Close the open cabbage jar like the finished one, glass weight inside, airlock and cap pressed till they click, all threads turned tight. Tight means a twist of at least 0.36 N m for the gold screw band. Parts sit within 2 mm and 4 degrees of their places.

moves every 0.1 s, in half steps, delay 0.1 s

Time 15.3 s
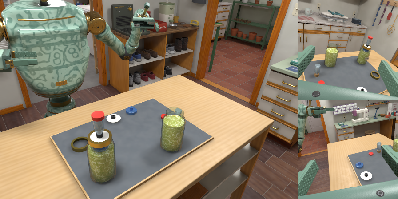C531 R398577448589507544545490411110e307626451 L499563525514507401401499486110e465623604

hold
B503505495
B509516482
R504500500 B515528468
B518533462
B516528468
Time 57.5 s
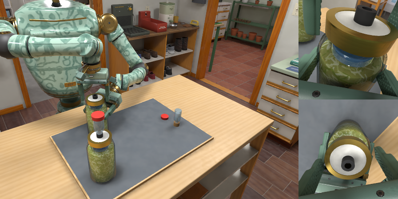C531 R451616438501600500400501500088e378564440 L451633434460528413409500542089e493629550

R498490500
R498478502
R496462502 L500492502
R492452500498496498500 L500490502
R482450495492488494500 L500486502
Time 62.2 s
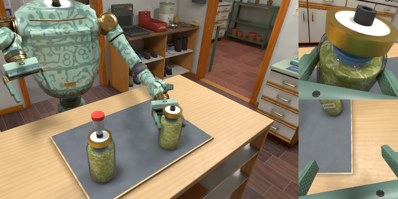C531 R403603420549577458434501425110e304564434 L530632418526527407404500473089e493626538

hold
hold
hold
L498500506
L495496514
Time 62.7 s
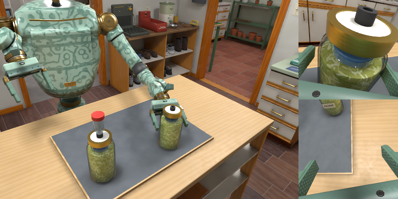C531 R403603420549577458434501425110e304564434 L530632419526528408404500473109e493626538

L494490528
L491486544
L487484553
L486484559502500500500
L490486562508502502500
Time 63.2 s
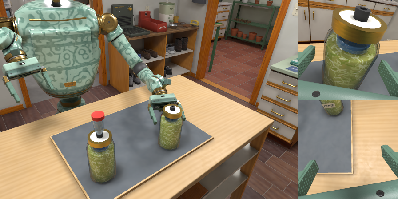C531 R403603420549577458434501425110e304564434 L528629427526528408404500473109e493628546

L498488566516506505500
L506494570524508505460
L514498573530510506460
L522500571534510508460
L528504572536510506479
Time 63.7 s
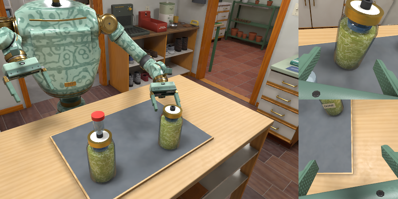C531 R403603420549577458434501425110e304564434 L528627446520544413403500478077e503620563

L532508568534512506500
L534514564534512506500
L533516550528508504500
L524514534520506503500
L513510519
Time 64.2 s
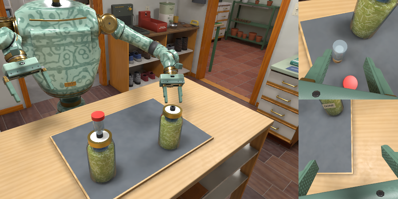C531 R403603420549577458434501425110e304564434 L537630464510570429401500487056e514601572

L506504506504500500500
hold
hold
hold
hold
L502506494
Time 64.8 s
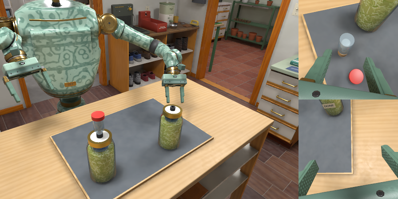C531 R403603420549577458434500425110e304564434 L538631465509572432401500487056e514601572

L505514484
L510526473
L510532465
L508532466
L506528470
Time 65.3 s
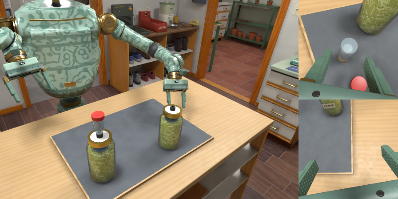C531 R403603420549577458434500425110e304564434 L540636460508572432401500487056e513605566

L503526476
L501522478
L501516482
L501512488
hold
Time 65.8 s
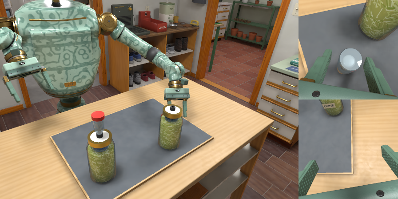C531 R403603420549577458434500425110e304564434 L541643453509572432401500487056e511609558

hold
hold
L500500500500500500465
hold
hold
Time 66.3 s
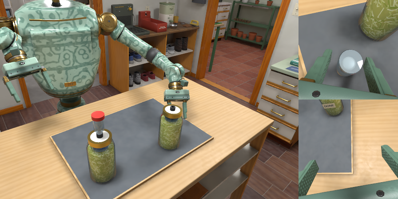C531 R403603420549577458434500425110e304564434 L541644452509572432401500487044e511609557

hold
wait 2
L500490502
L500482502
L500466500
L500450498
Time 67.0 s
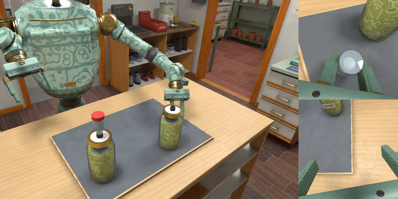C531 R403603420549577458434500425110e304564434 L541643452509572432401500487031e511609557

L500432494
L503416486500502498500
L501404478
L502400470
L504398462
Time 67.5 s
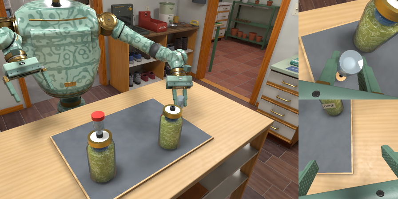C531 R403603420549577458434500425110e304564434 L542620448509572432401500488031e516598551

L505400454
L505410444
L506422438
L505448446
L504472462
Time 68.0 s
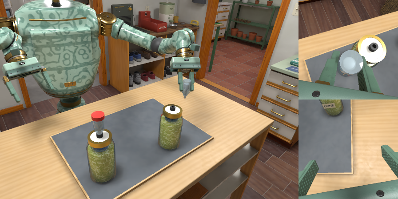C531 R403603420549577458434500425110e304564434 L543598436508573432401500488031e517587535

L501488482
hold
hold
hold
L492500494e495506492
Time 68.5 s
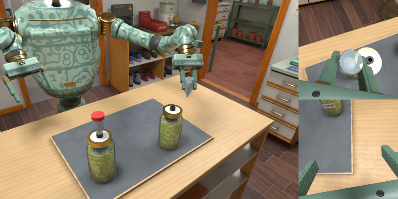C531 R403603420549577458434500425110e304564434 L544595431509572431401500487031e515584530

L481500487e491510485
L464500474
L450502465
L450504465
L458508469
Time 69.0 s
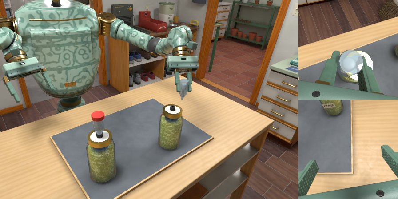C531 R403603420549577458434500425110e304564434 L537595425509572432401500487031e513586525

L471512480
L483516489
L492518496
L498518500
L500516502
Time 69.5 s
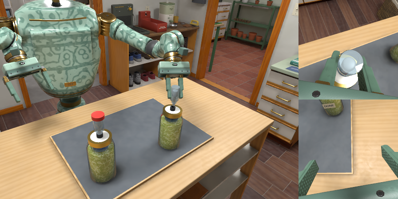C531 R403603420549577458434500425110e304564434 L530599419509572432401500487031e510588521

L500518502
L502524502
L502528502
hold
hold
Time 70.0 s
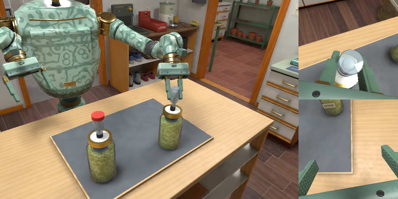C531 R402603421549576458434501425110e304564434 L530600420509570430401501488031e510590523

L502526500
L502522500
L502512500
L500504500
L500494500
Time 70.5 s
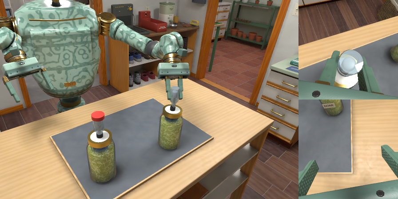C531 R403603420549577458434501425110e304564434 L530600419509571431401500488031e511589522

L498486502
L498482502
L498488502
L500494502
hold
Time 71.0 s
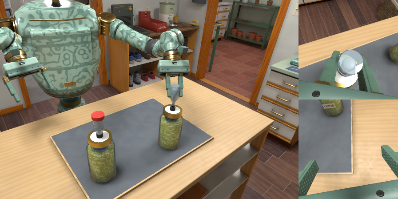C531 R403603420549577458434500425110e304564434 L530597420509572432401500487031e511587521

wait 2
L498500502
L498504502
L498508500
L498512500
L498516502
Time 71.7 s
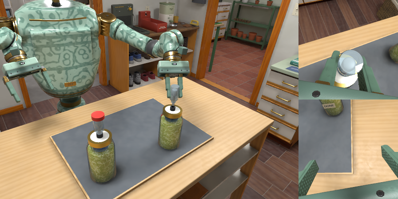C531 R403603420549577458434500425110e304564434 L530599419509572431401500487031e511587522

L500516502
L500514502
L500516502
L500512502
L500506502
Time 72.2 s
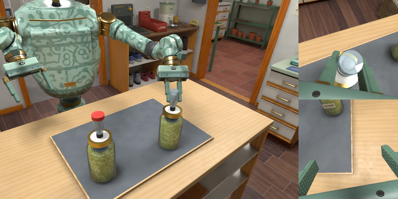C531 R403603420549577458434501425110e304564434 L530603420509572431401500487031e510590523

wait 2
L500506500502500500500
L500508500
L500514498504500500500
L500520496
L500526494504500500500
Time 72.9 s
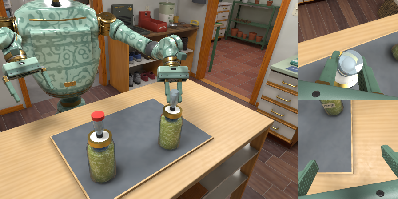C531 R403603421549576458434500425110e304564434 L530603419509573432401500487031e510590522

L502532492
L502536492506500502500
L502536492
L502536492506500500500
R504502496 L502534492
L502524496504500500500
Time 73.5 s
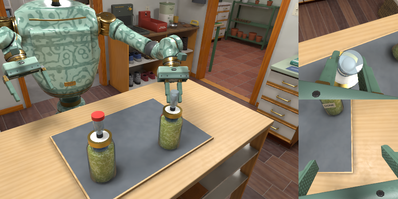C531 R402603421549576458434500425110e304564434 L530603419509573432401500487031e510590522

L500512500502500500500
L500504502500500500500
L500496504
L500494504
hold
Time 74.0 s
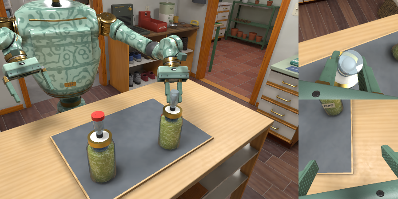C531 R403603420549577458434501425110e304564434 L530603419509572432401500487031e511590523

hold
L500498502
L500502500500500500521
hold
hold
hold
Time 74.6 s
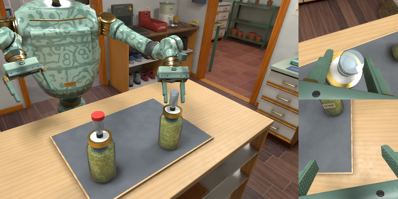C531 R403603420549577458434500425110e304564434 L530604420509572431401500487052e510590523

L498500502
L498498508
L499494516
L496490526e509506519
L496486538e512506529
L495484544e516504537
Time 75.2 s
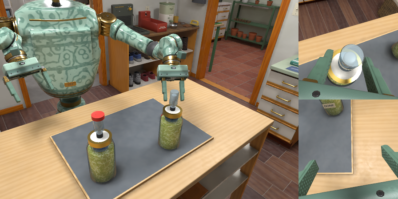C531 R403603420549577458434501425110e304564434 L530603423509572432401500487052e512591525

L495486550
L494494558502498500500
L494500566502496500508
L491516578502494500500
L491534588502492502500
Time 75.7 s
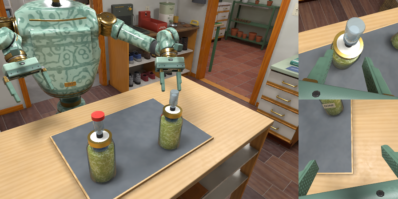C531 R403603420549577458434501425110e304564434 L528600437510573432401500486053e516592539

L490550590502490502500
L493562586500490500500
L493570580500492500500
L491576576502490502500e490504590
L494582568502490502500
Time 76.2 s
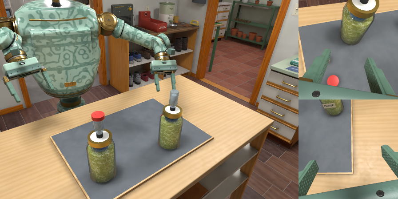C531 R403603420549577458434501425110e304564434 L525614460516573433403501477060e518595566

L496586562502490500500
L497586552502490500500
L497584542502492502500
L500566530502494500500
L501542518
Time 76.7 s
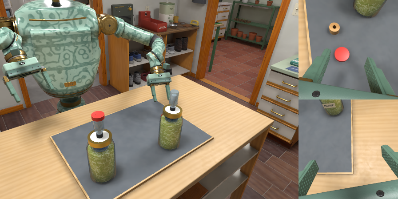C531 R403603420549577458434501425110e304564434 L523639476521574436405500469060e513597584

L500520508500498500500
hold
hold
hold
L502506494
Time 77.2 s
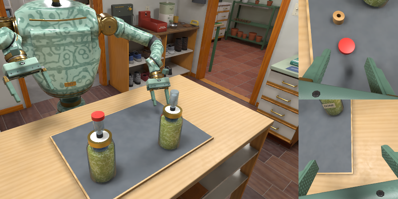C531 R403603420549577458434500425110e304564434 L524643477522574436405500468060e512598585

L507514484
L512524473
L514530467
L512530469
L508526474
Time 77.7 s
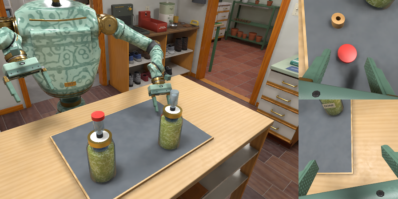C531 R403603420549577458434500425110e304564434 L527649471522574436405500468060e511604579

L505520480
L505514488
L502506494
hold
hold
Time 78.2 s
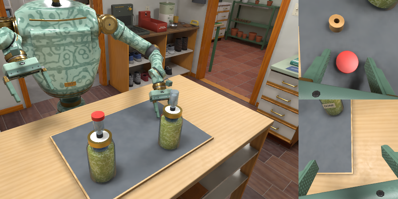C531 R403603420549577458434500425110e304564434 L528653467522574436405500468060e509609574

L498500502500500500467
hold
hold
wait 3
L500488500
L500472498500502500500
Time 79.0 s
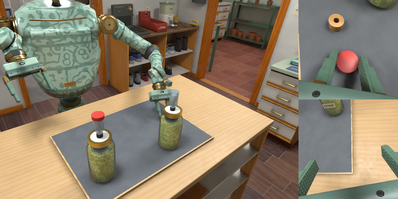C531 R403603420549577458434500425110e304564434 L528653467522574436405500468037e509609574

L500446494500504500500
L501420488500506500500
L499404480500510500500
L498396472500512500500
L498396466500510500500
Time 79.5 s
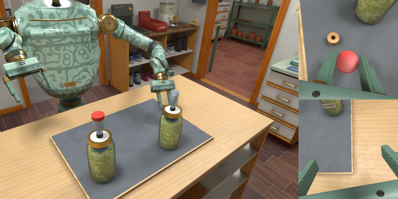C531 R403603420549577458434500425110e304564434 L528636464519574435404500472037e514602572

L498396462500510500500
L501398456500512500500
L501398452500512500500
L499402446500512500500
L500406440498510498500
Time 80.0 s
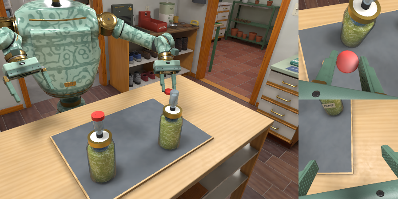C531 R403603420549577458434500425110e304564434 L528608453512574434402500482037e518593557

L500412434498510498500
L500422430498510498500
L500446438498508500500
L501468454500504500500
L501486476
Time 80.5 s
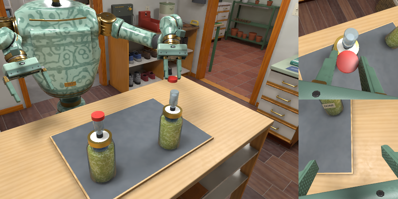C531 R403603420549577458434500425110e304564434 L528587435505574433400500492037e517582532

L500496494498500498500
hold
hold
L498500492
L499500480
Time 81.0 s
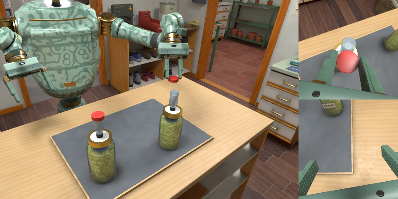C531 R403603421549577458434500425110e304564434 L529586433506574433400501492037e517582531

L502502464
L503504454
L500506460e480500461
L500510472
L501514486
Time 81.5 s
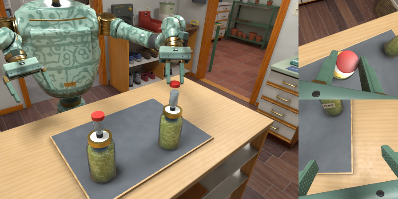C531 R403603420549577458434500425110e304564434 L529587423506574433400500492037e512581521

L500516496
L500518500
L500516500
L500516500
L498518500502500500500
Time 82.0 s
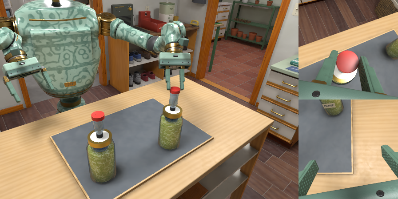C531 R403603420549577458434500425110e304564434 L530592421506574433400501492037e512583521

L498518498
L500524496504500500500
L500528494506500502500
L500530494
hold
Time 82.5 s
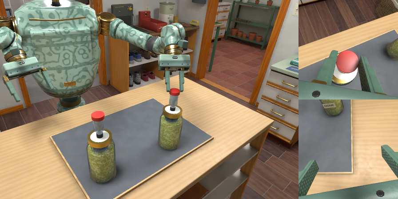C531 R403603421549576458434500425110e304564434 L530593421506574433400501492037e511584521

hold
L500518496504500500500
L500508500502500500500
L500502502
L500496502500500500500
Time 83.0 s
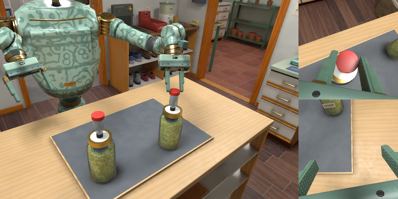C531 R403603421549577458434501425110e304564434 L530593421506574433400500491037e512584522

L500494502
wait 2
L498498502
L500500500500500500519
L500502500
hold
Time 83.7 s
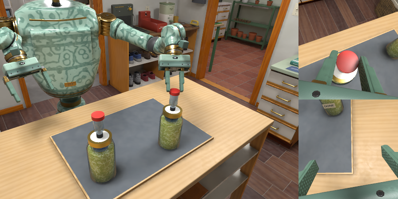C531 R403603420549577458434500425110e304564434 L530593421506574433400500491041e512584522

hold
L500498502
L498492508
L499484516
L504472534500498498500
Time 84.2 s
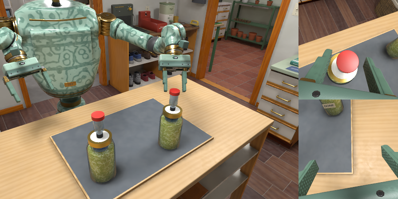C531 R403603420549577458434501425110e304564434 L529593422506574433400500491056e512583522

L509464551502496500540
L522464569502492500540
L537472582502488500540
L550486591504484500514e524500572
L558498594504484502500
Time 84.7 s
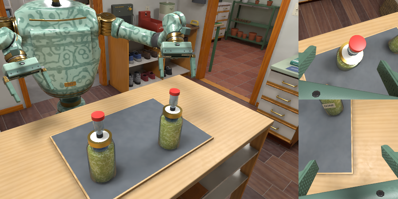C531 R403603420549577458434501425110e304564434 L534585437510574434401501485107e518581534

L562506592504484502500
L563510588504484500500
L550508571504488500500
L533506548502492500500
L516502525502494500500
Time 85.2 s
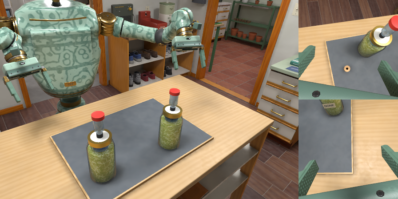C531 R403603421549577458434501425110e304564434 L549586461519576438404500471110e522580554

hold
L500498500500500500500
hold
hold
hold
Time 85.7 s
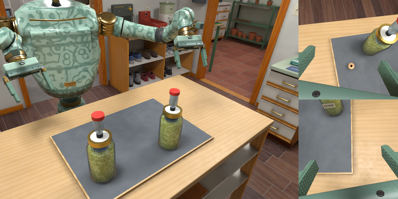C531 R403603420549577458434501425110e304564434 L551586464520577439405500469110e522580557

hold
hold
hold
hold
hold
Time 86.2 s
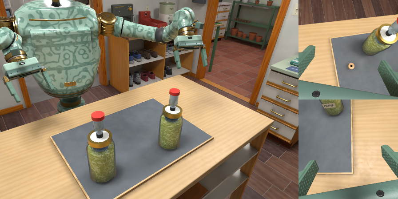C531 R403603420549577458434500425110e304564434 L551586464520577439405500469110e522580557

done
